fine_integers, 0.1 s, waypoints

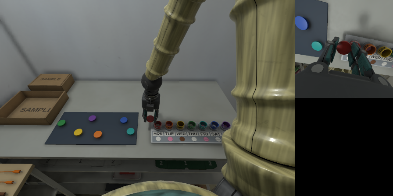R 531 -236 92, 1 1 -100, -51 -86 -1, 38. Base. Head -24 42. Camera 126 -35 638, 67 -30 -67, -41 -91 0
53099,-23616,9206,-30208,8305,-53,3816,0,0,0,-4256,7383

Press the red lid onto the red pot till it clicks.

50817,-26886,8571,-30238,8494,11,2883,-9,3,-3,-4226,7383
